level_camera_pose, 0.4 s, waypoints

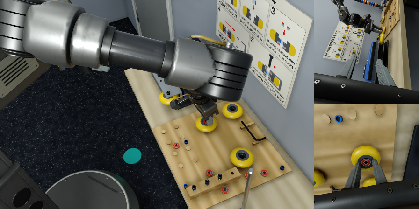R 67 818 647, 15 99 7, -43 0 90, 28. L -296 723 876, 91 0 -41, 0 100 0, 46. Camera 1605, -10 74 66, 99 13 0
R517705412515599507457500590028 L426681469591500459500600500046

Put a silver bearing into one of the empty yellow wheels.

R518703412515599507457500590028
